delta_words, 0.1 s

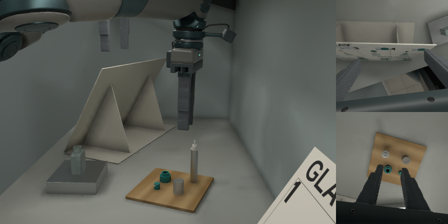R 42 204 728, -2 100 0, -25 0 -97, 36. L -152 48 984, 0 100 0, -25 0 -97, 128. Camera 367, 0 24 97, 100 -1 0

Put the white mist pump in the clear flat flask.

R right 25 down 23 away 16 tipright 1 L right 0
